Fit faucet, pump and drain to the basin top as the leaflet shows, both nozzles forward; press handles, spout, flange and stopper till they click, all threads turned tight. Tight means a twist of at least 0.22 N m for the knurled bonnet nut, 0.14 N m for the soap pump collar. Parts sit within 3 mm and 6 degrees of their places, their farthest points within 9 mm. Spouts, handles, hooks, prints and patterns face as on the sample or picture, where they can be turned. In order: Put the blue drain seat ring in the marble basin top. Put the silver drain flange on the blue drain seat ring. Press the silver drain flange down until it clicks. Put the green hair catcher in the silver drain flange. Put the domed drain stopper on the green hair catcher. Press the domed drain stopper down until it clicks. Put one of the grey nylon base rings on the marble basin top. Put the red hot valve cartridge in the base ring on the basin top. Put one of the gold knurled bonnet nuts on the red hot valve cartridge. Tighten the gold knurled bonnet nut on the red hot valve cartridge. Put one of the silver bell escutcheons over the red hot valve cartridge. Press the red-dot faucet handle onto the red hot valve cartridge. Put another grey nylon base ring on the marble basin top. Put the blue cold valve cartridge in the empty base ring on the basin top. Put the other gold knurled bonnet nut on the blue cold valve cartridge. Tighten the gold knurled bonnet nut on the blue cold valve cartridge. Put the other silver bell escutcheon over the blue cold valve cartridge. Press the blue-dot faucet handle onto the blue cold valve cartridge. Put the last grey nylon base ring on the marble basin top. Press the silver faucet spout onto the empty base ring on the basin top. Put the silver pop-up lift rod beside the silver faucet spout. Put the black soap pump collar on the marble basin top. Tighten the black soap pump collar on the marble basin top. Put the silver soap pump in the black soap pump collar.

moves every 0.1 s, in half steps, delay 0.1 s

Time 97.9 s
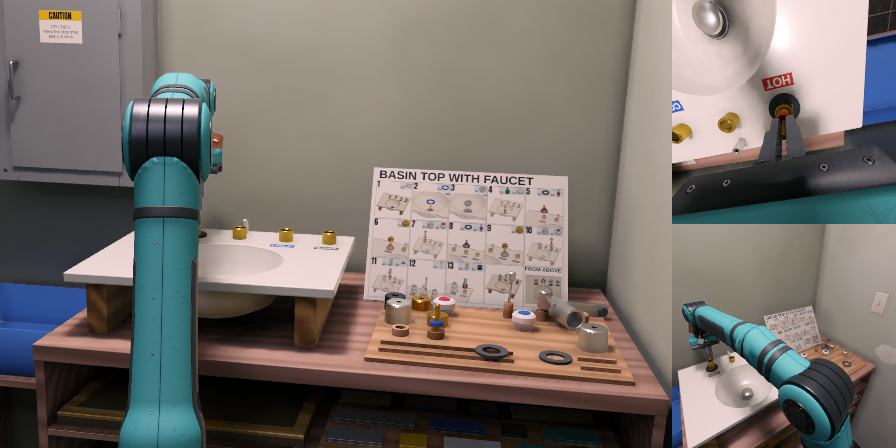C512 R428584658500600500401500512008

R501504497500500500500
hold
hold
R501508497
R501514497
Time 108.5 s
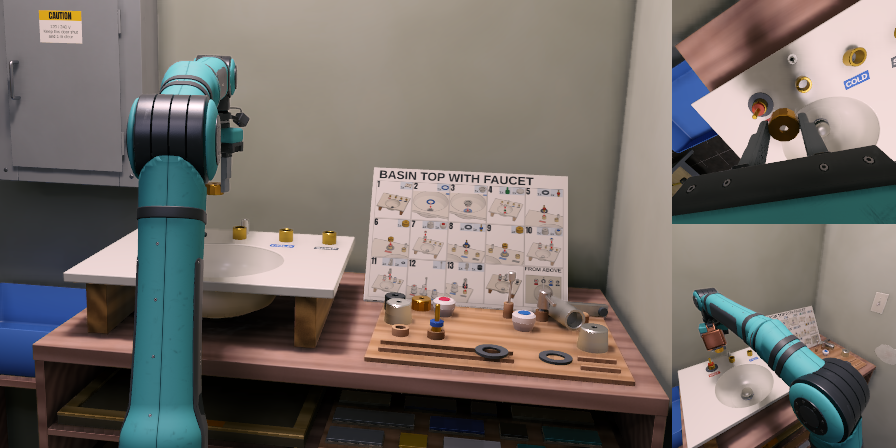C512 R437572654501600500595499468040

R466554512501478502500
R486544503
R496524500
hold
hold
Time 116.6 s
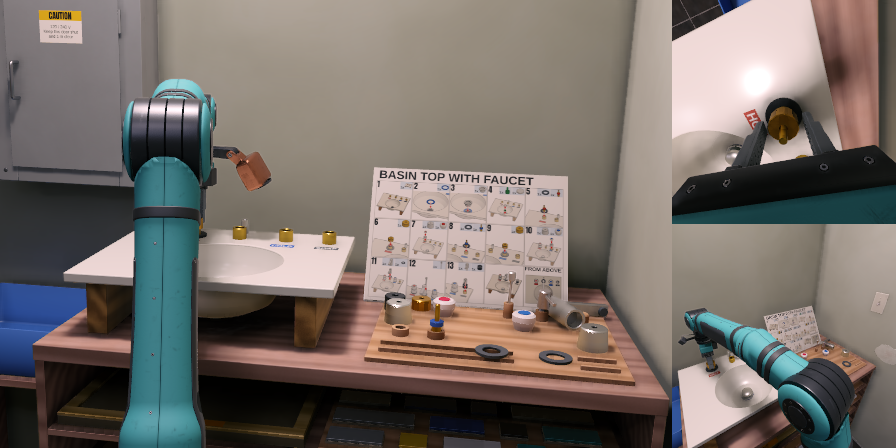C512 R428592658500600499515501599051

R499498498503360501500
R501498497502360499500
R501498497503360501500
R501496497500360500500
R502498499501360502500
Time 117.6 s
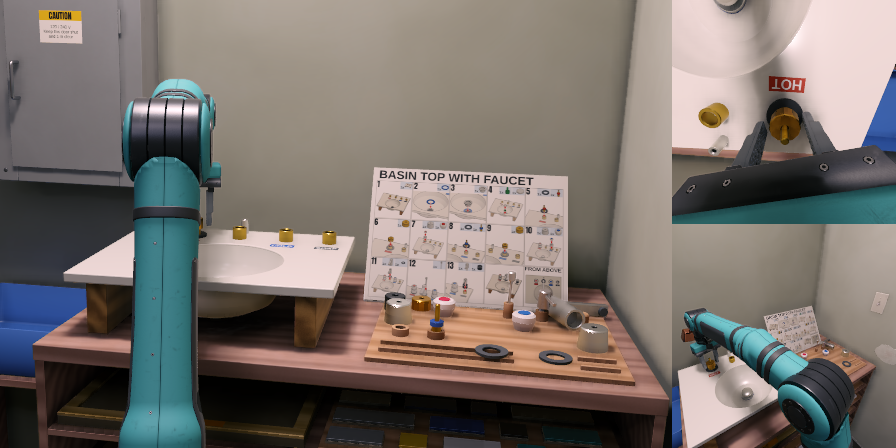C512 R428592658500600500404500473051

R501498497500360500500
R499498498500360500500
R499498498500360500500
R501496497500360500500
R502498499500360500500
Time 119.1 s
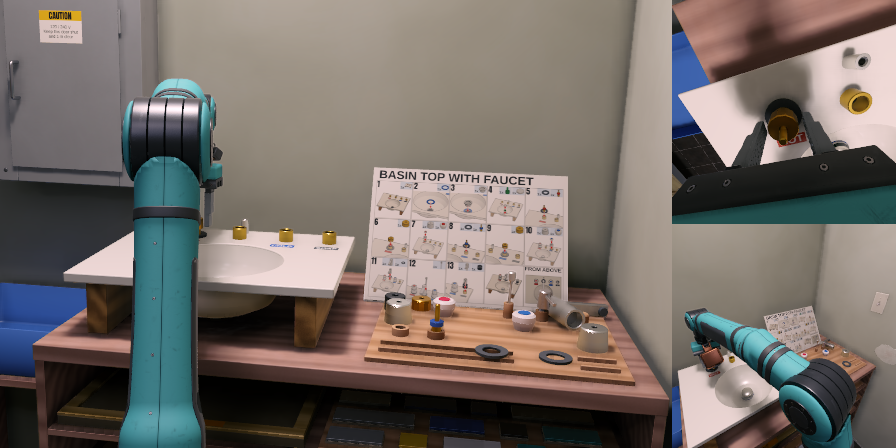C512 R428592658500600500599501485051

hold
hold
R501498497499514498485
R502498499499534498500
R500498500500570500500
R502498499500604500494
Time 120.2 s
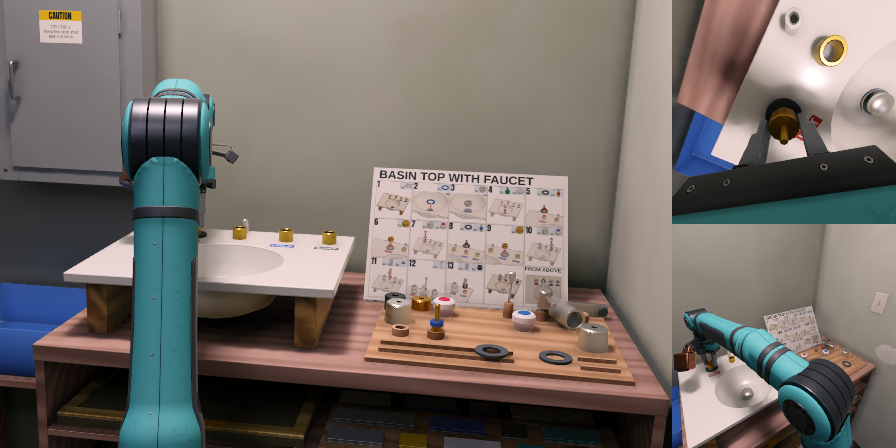C512 R427592658500600500552500415040

R502498499498642501500
R502498499498642501500
R502498499498642501500
R502498499500640500500
R502498499500640500500
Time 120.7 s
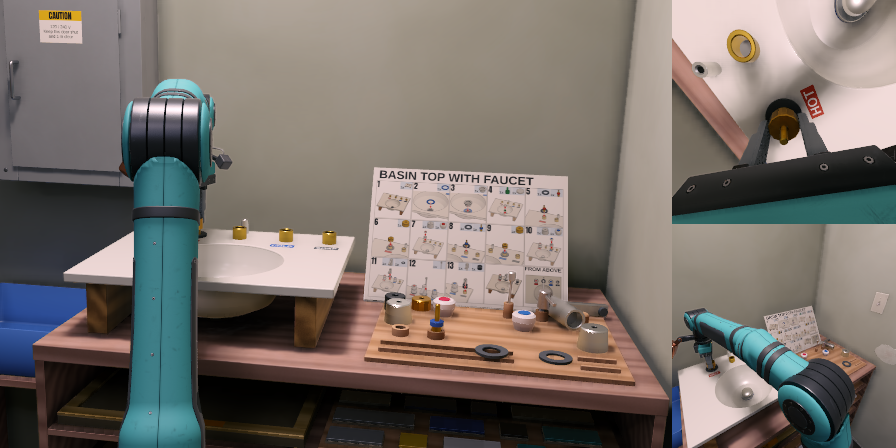C512 R427592658500600500448500415040

R502498499500640500500
R502496499500636500500
R502496499500612500500
R502496499500584500500
R502496499500562500500
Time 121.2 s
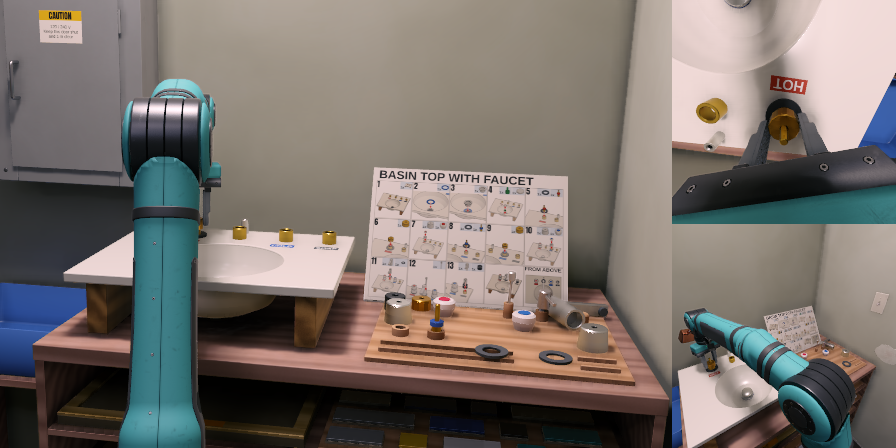C512 R427592658500600500401500483040

R502496499500552500500
R502496499500548500500
R502496499500552500500
R502496499500576500500
R502496499498604501500
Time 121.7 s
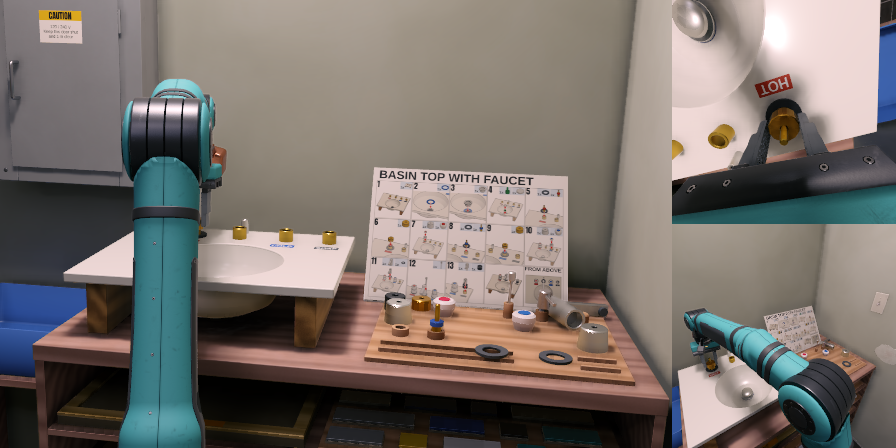C512 R427592658500600500403500522040

R502496499498628501500
R502496499500638500500
R502496499499642498500
R502496499499642498500
R502496499499642498500
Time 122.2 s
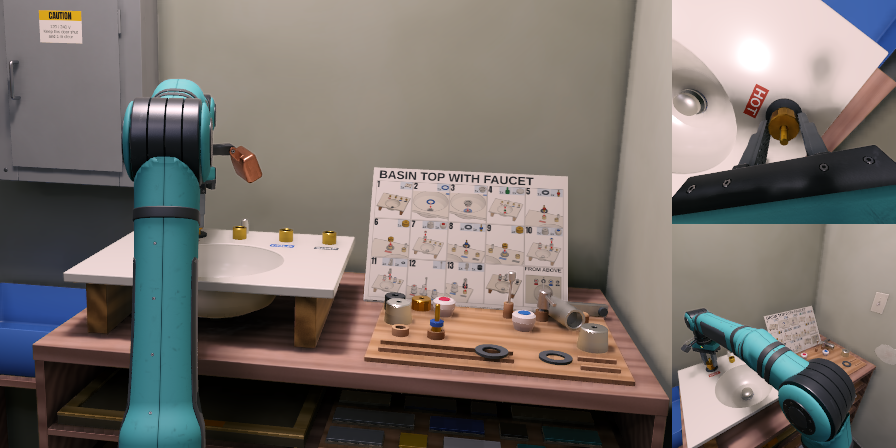C512 R427592658499600500460500592040

R502496499499640498500
R502496499497640499500
R502496499498640501500
R502496499498642501500
R502496499498636501500
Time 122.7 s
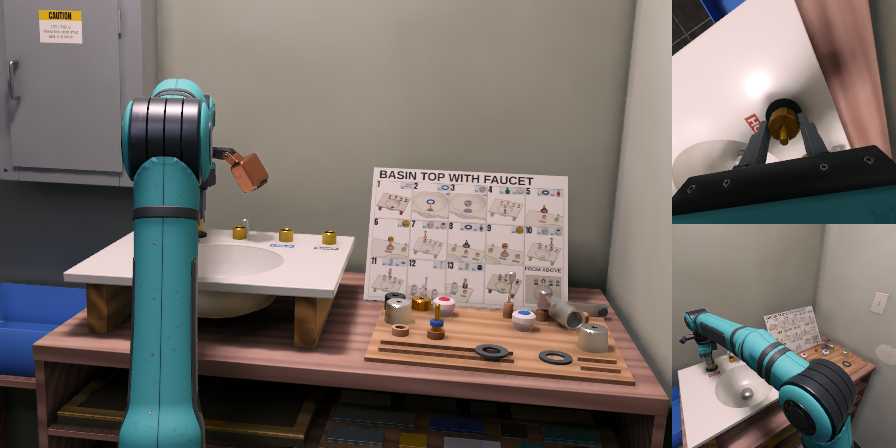C512 R427592658500600501555499584040

R502496499498612501500
R502496499498578501511
R502496499498532501500
R502498499498488501500
R501500497501438502500
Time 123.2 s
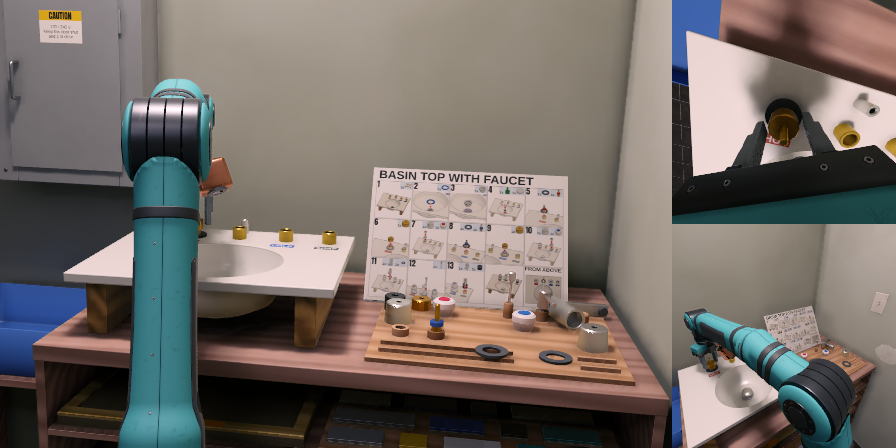C512 R428592658500600500593500537051

R501498497501398502500
R501498497501372502500
R501496497500362500500
R499498498502360499500
R499496498502360499500
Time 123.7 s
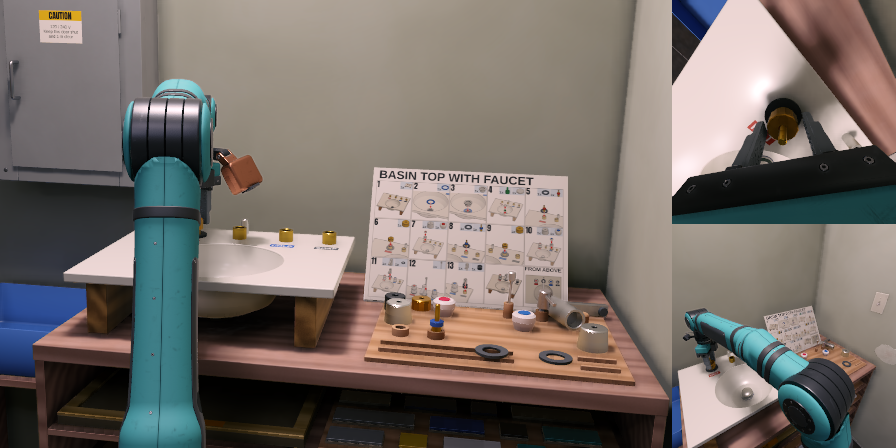C512 R428592658500600499543501590051

R499498498503360501500
R501498497502360499500
R501498497503360501500
R501496497502360499500
R501496497501360502500
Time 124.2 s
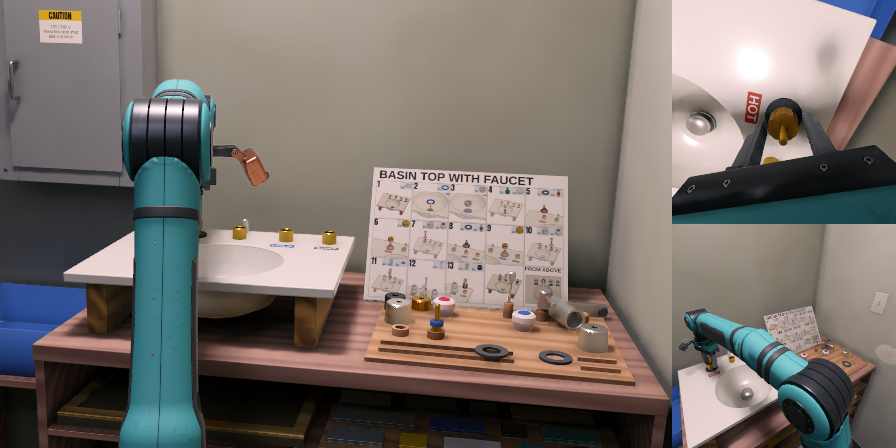C512 R428592658500600500448500585051

R501498497500360500500
R501498497501360502500
R501498497503360501500
R499496498503360501500
R501498497501360502500
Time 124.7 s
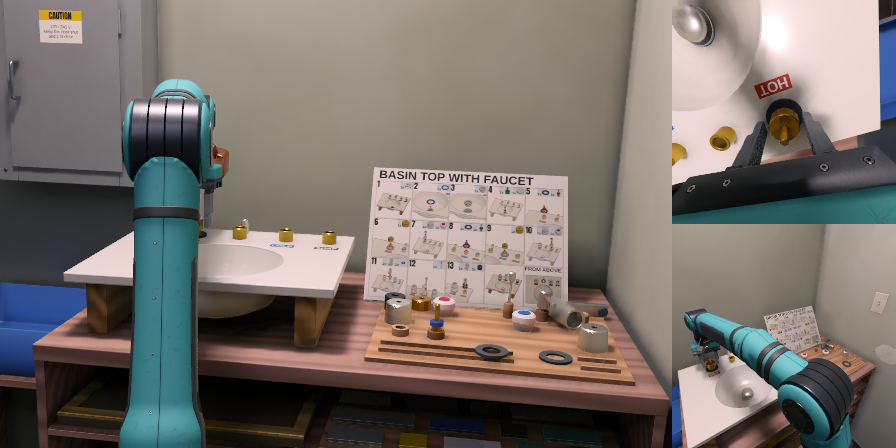C512 R428592658500600499401500513051

R499498498500360500500
R502498499500360500500
R502498499501360502500
R501496497501360502500
R501498497501360502500
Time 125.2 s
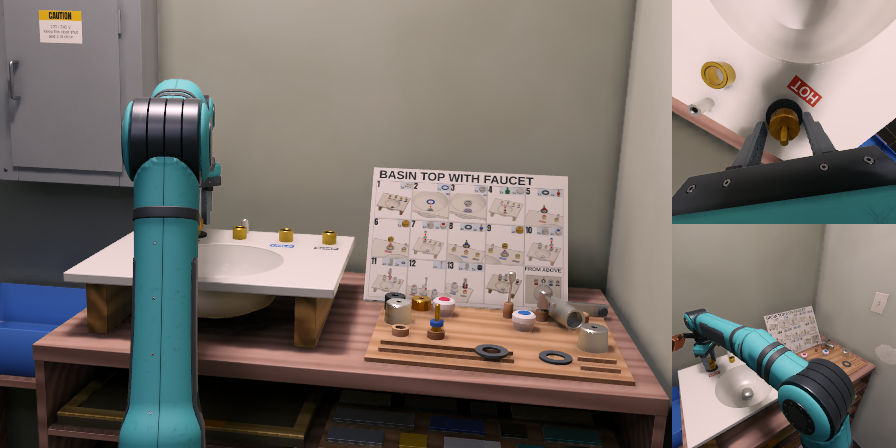C512 R428592658501600500435500424051

R499496498500360500500
R499498498500360500500
R501498497500360500500
R501498497500360500500
R501496497500360500500
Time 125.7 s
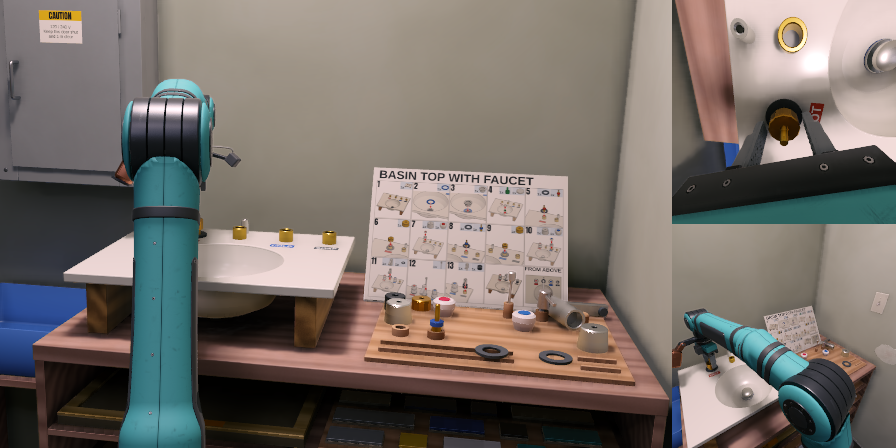C512 R428592658500600500538500407051

R500498500500360500500
R500498500500364500500
R502498499500390500500
R501496497500420500500
R501496497499456498500
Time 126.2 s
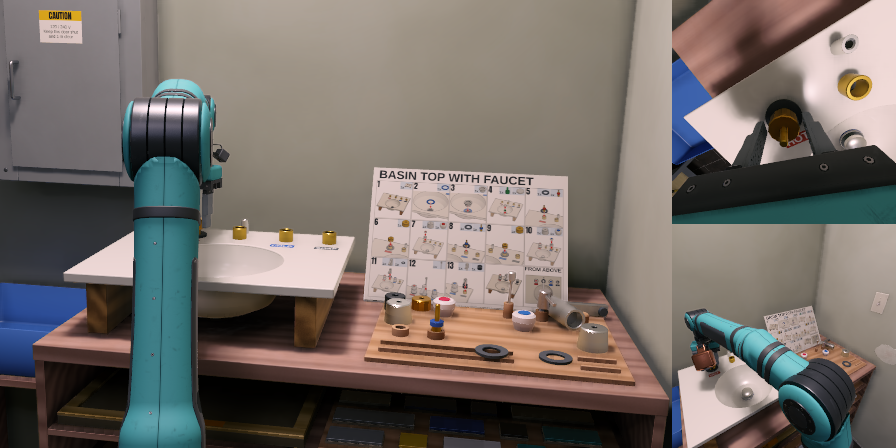C512 R428592658500600500595500469051

hold
hold
hold
hold
R501498497501516502485
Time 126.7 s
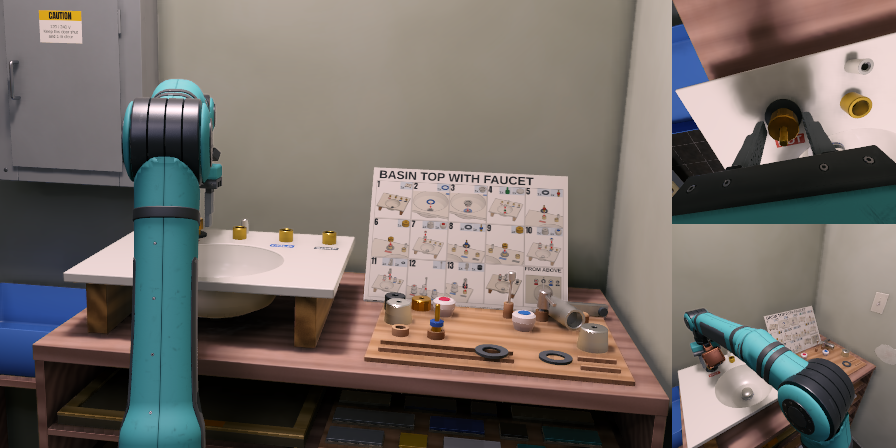C512 R428592658500600500599500488051

R501498497501534502500
R501498497500572500500
R501498497500604500494
R501498497500628500500
R501498497500638500500
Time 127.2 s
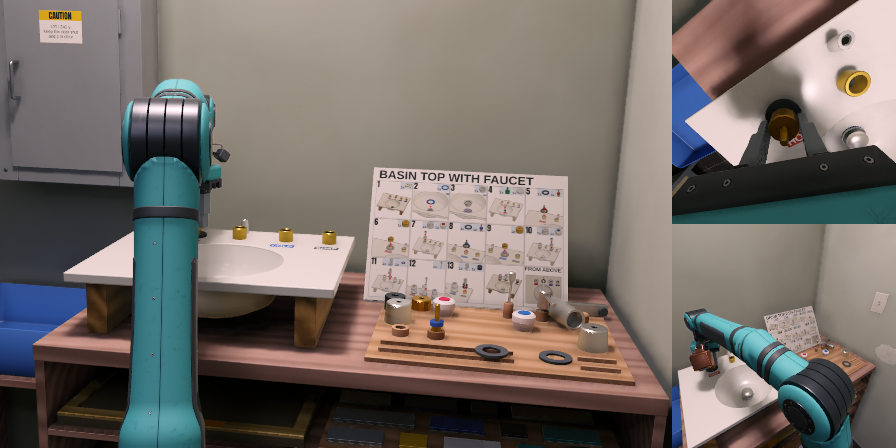C512 R427592658500600500586500449039

R501498497500640500500
R501498497500640500500
R501498497500640500500
R501498497500640500500
R501496497500640500500
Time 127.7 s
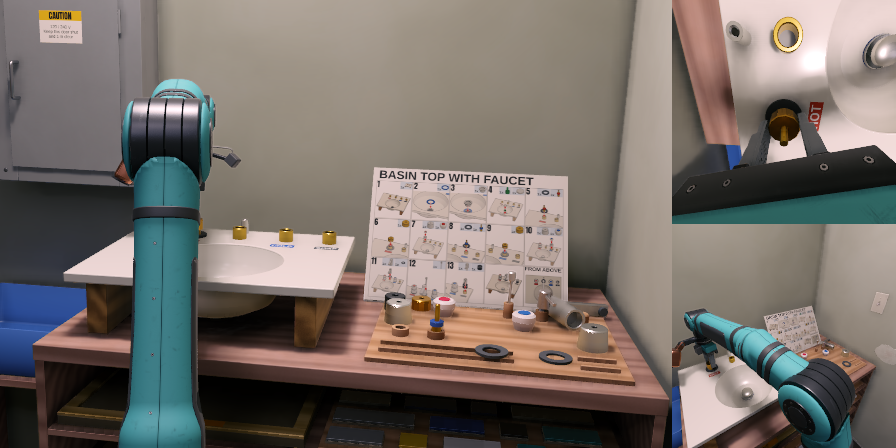C512 R428592658500600500495500400039

R502496499500640500500
R502496499500640500500
R502496499500640500500
R502496499500640500500
R502496499500640500500
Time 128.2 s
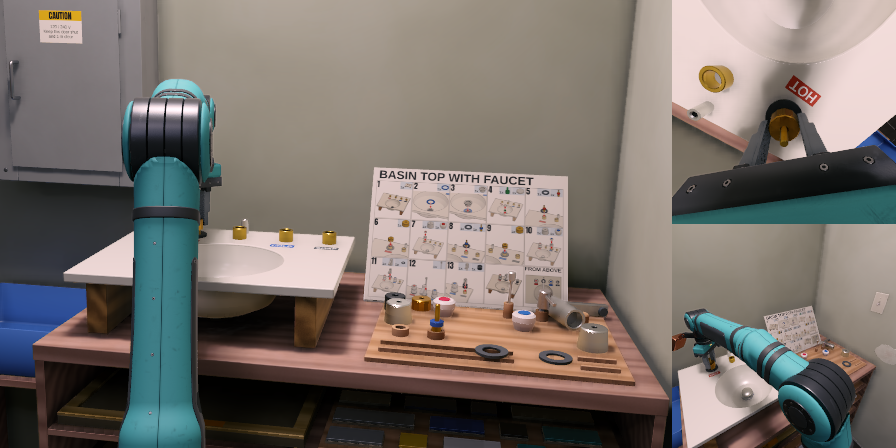C512 R428592657500600500419500441039

R502496499500640500500
R502496499500640500500
R502496499498640501500
R502496499498640501500
R502496499498642501500
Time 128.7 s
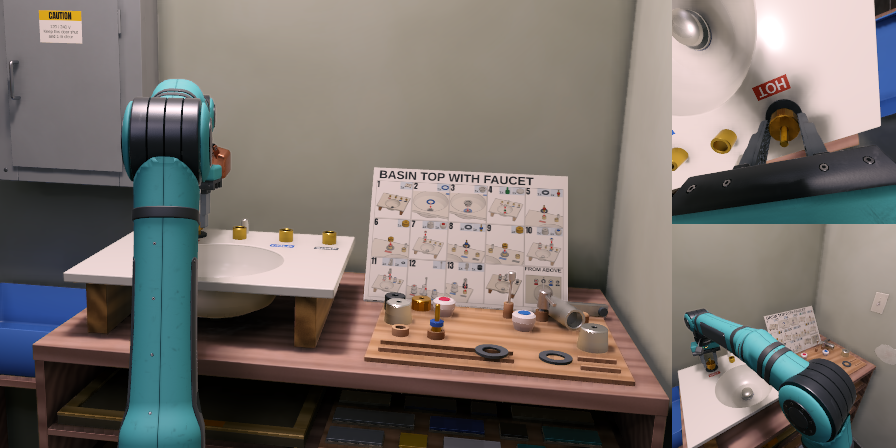C512 R427592657500600500411500545039

R502496499499642498500
R502496499499640498500
R504496498499640498500
R504496498499640498500
R504496498497640499500
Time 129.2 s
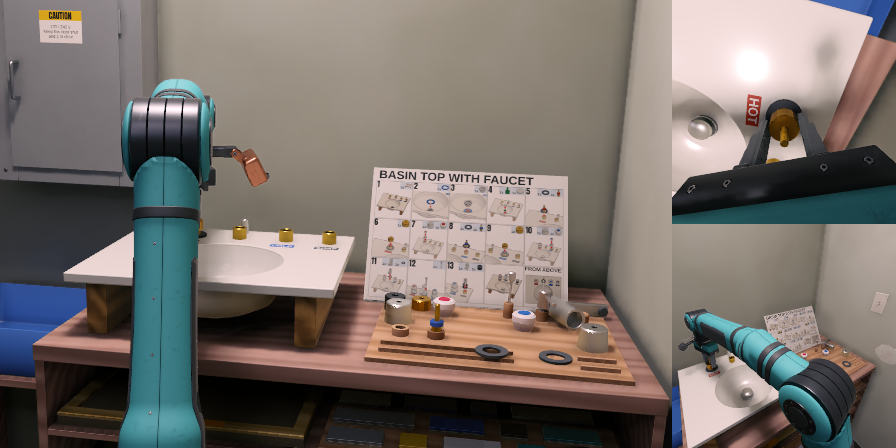C512 R427592658499600500480499598039

R504496498497640499500
R504496498497640499500
R504496498498640501500
R504496498498636501500
R503496497498610501500
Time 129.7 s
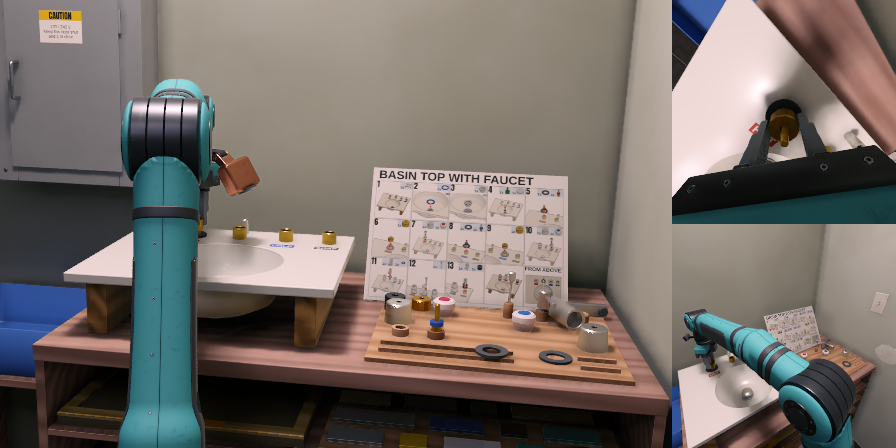C512 R427592658500600501577499563039

R503496497498576501512
R503496497498530501500
R501498497498486501500
R500500500498438501500
R499500498498398501500
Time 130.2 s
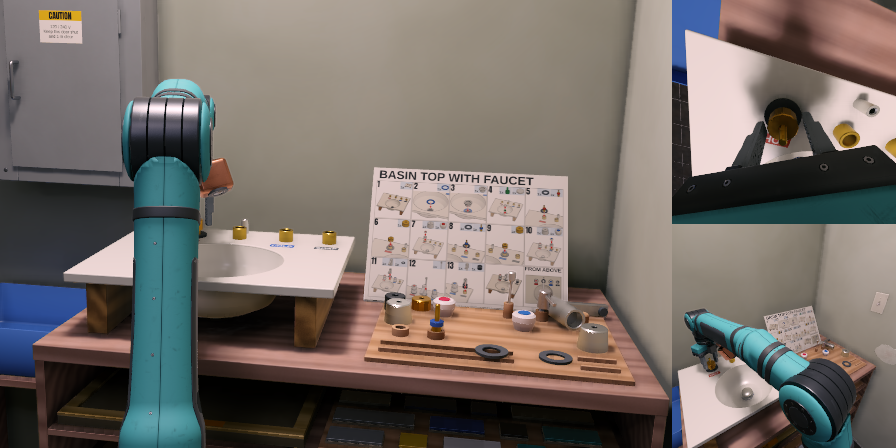C512 R428592658500600500591500541051

R501498497500372500500
R501498497501362502500
R501496497503360501500
R501496497503362501500
R501496497502362499500
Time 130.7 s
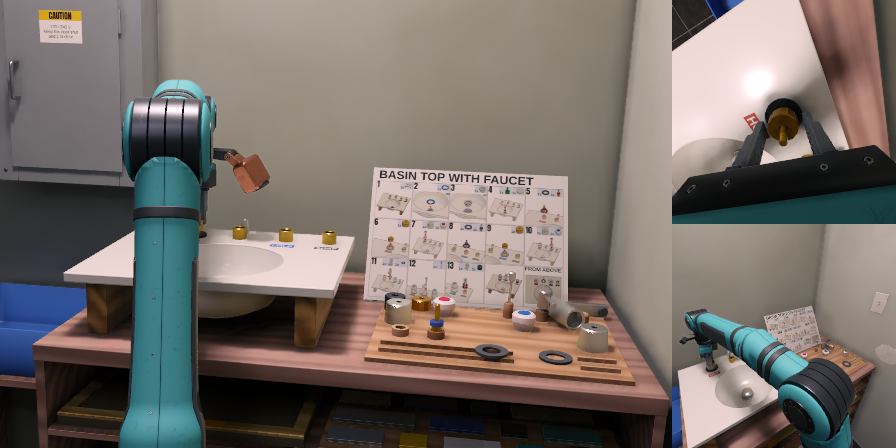C512 R428593658499600500525501597051

R501498497502362499500
R499498498502360499500
R499498498503360501500
R499496498501360502500
R501498497501362502500
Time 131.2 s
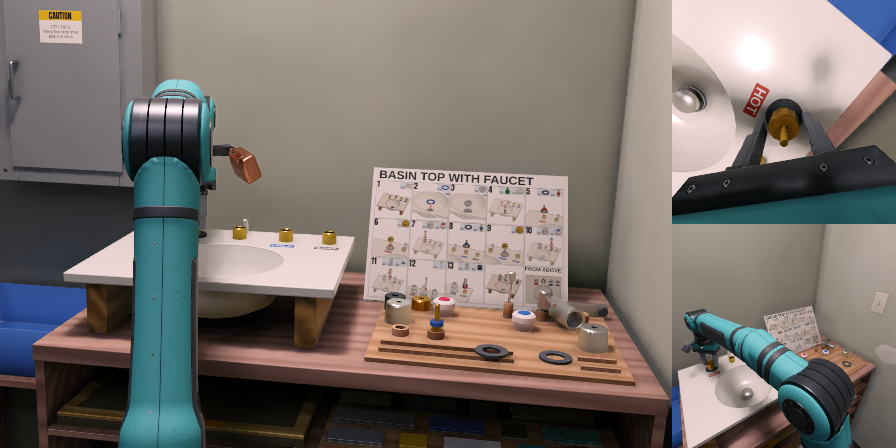C512 R428593658500600500433500574051

R502498499500362500500
R502498499503362501500
R501496497503360501500
R501496497503360501500
R501498497501360502500
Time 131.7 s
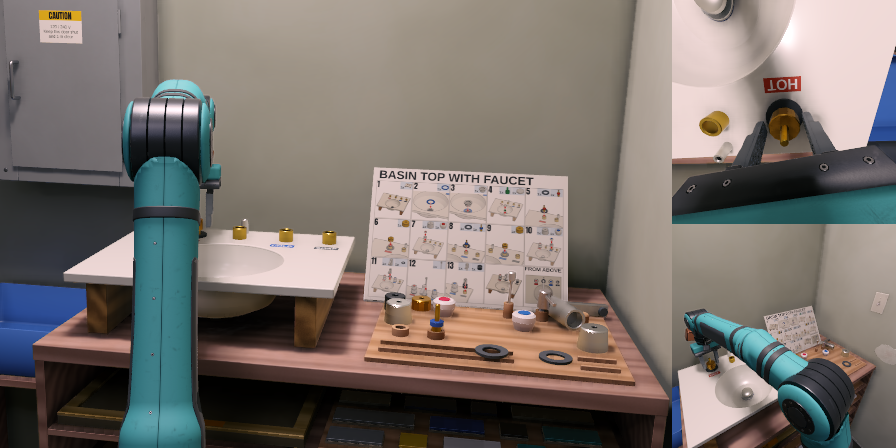C512 R428593658500600500401500485051

R501498497500366500500
R501498497500390500500
R501498497500422500500
R499496498501458502500
hold
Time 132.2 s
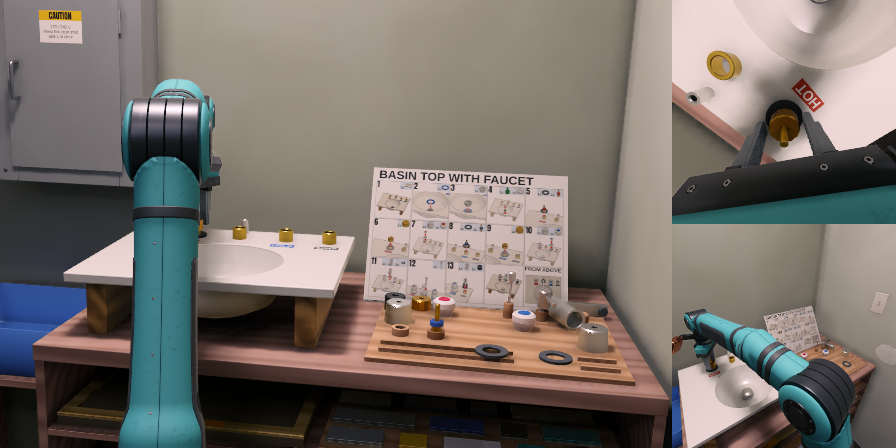C512 R428593657501600500442500419051

R500498500500494500500
hold
R501498497
hold
R501496497500508500485
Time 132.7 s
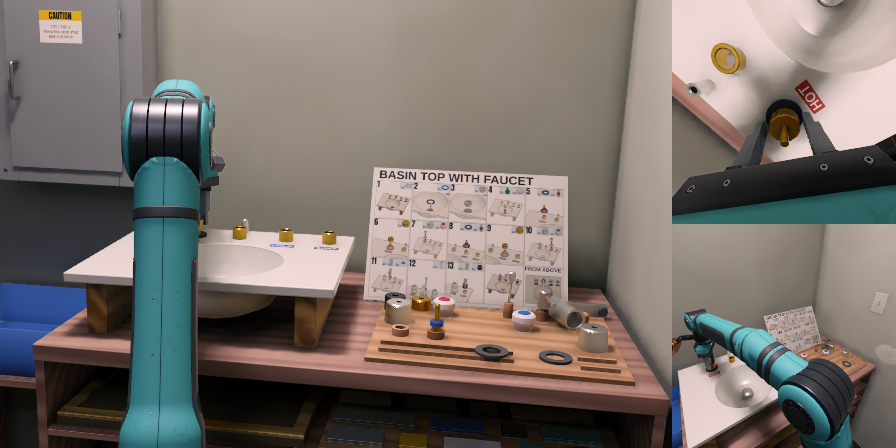C512 R428593658501600500446500416051

R501496497500522500500
R502498499500552500500
R502498499500588500493
R502498499500618500500
R502498499500634500504
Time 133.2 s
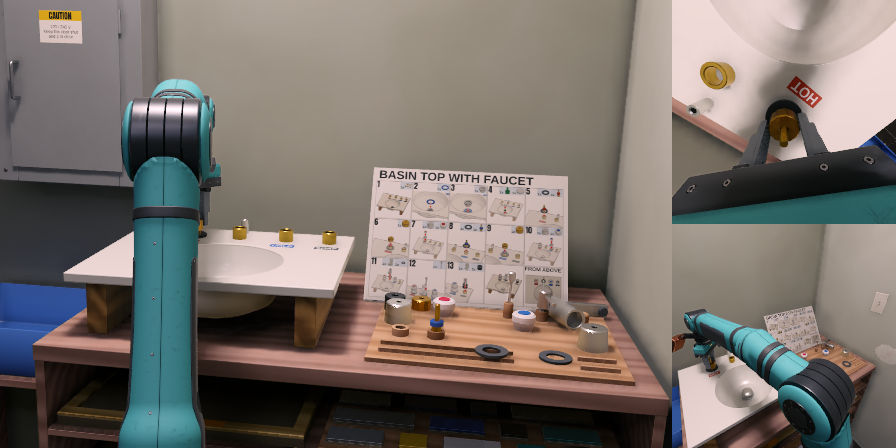C512 R428593657500600500417500444040

R502498499500638500500
R502498499500640500500
R502496499500640500500
R502496499500640500500
R502496499500640500500
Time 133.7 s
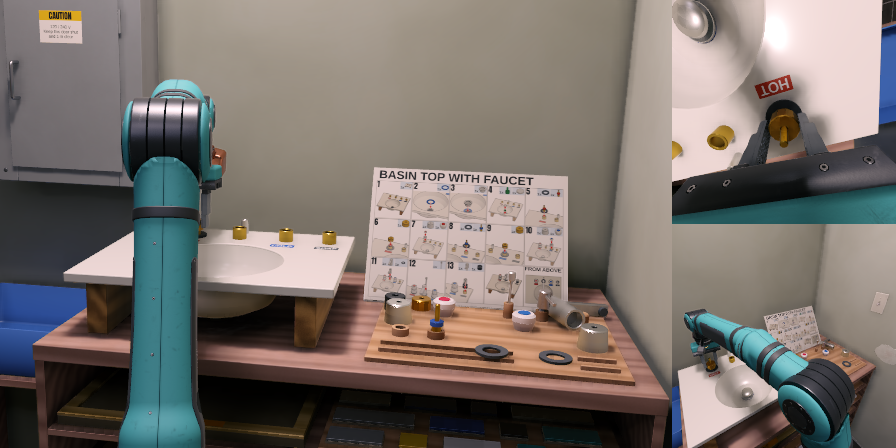C512 R427593657500600499404500528040

R502496499500640500500
R502496499500640500500
R504496498499640498500
R501498497500500500500
hold
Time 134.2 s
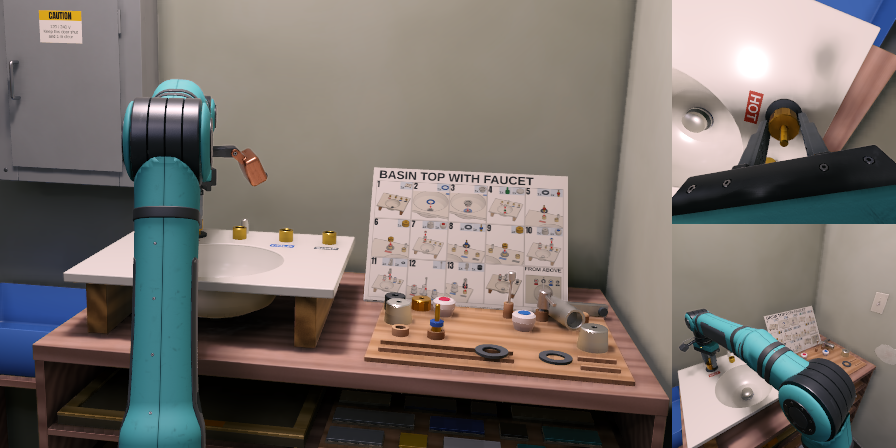C512 R428593658499600500469500595040

hold
hold
hold
hold
R501498497500506500500
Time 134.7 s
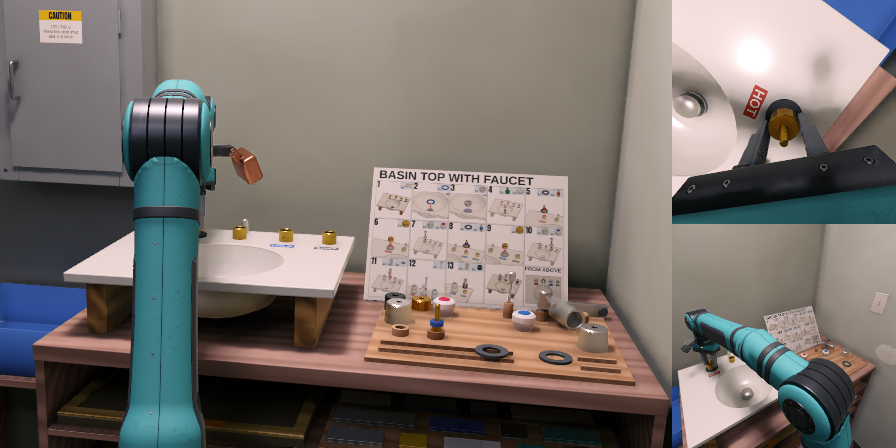C512 R427593658499600500444500583040

R501498497502516499500
R501498497502524499500
R501498497502528499500
R501498497500522500500
hold
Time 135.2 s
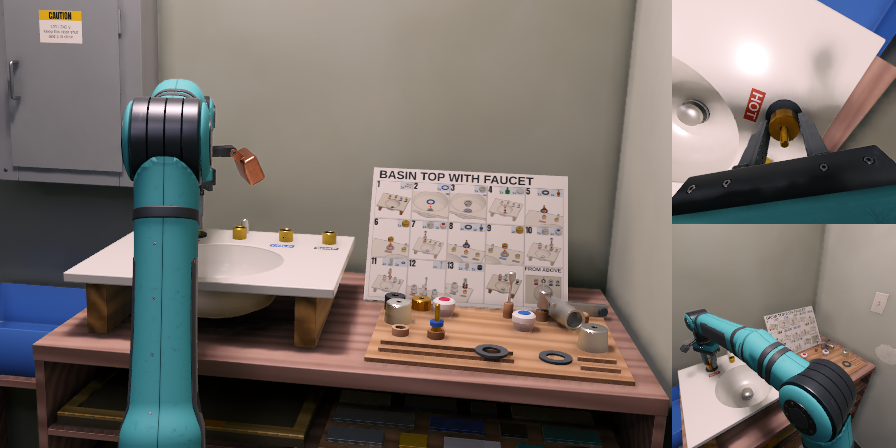C512 R427593658500600501454499589040

hold
hold
hold
R501498497500502500514
hold
hold
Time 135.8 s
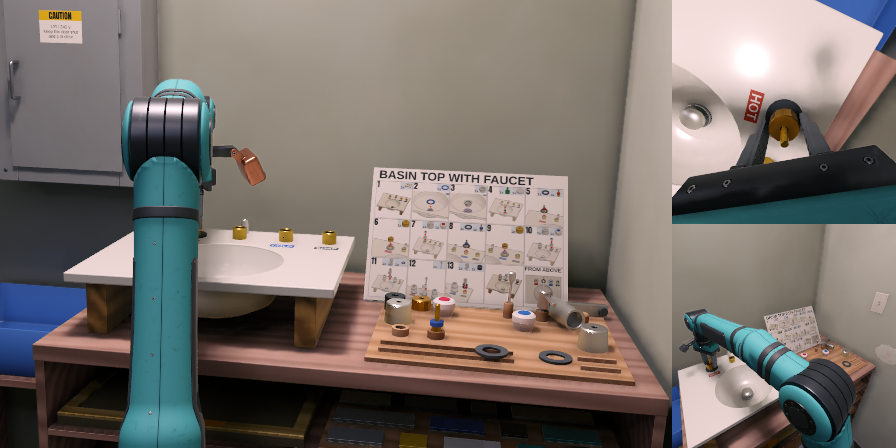C512 R427593658500600500457499590053

hold
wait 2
R501482497500502500500
R501464497499504498500
R501434497
R505416496
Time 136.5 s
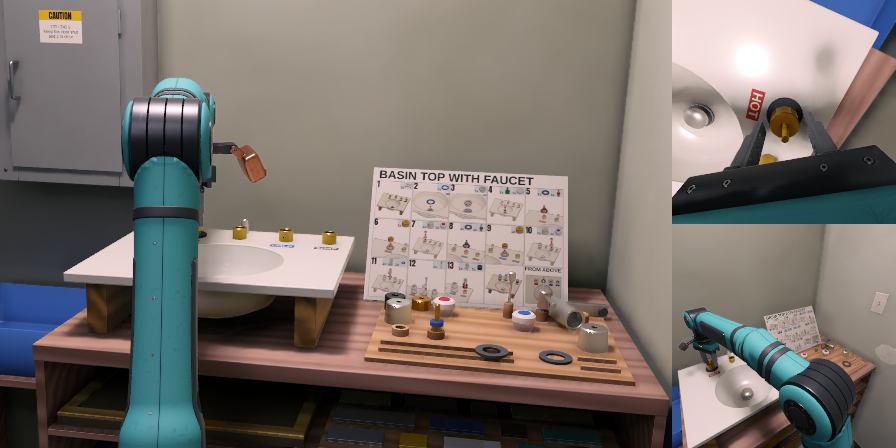C512 R428590657500600500459500591054

R527416487500496500500
R556432473500492500500
R594462455501488502500
R622490439500484500513
R642510431500480500500
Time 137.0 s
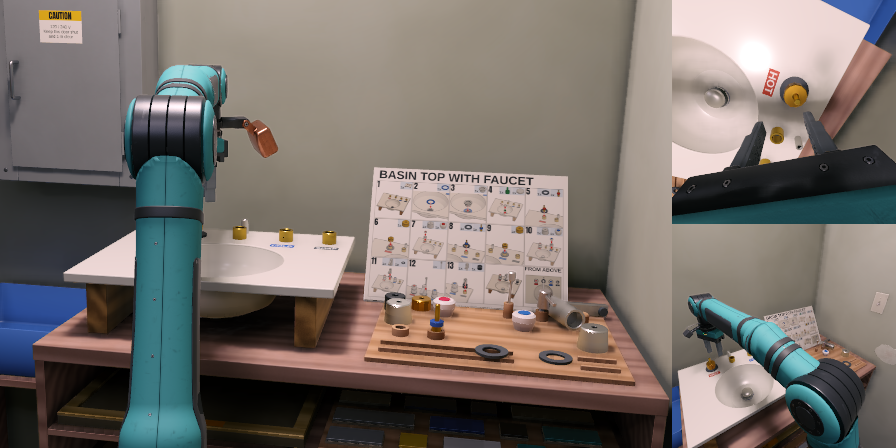C512 R440577652500600500454500589066

R651520425500480500500
R653524425500480500500
R653526425500480500500
R651524425499478498500
R652524427499478498500
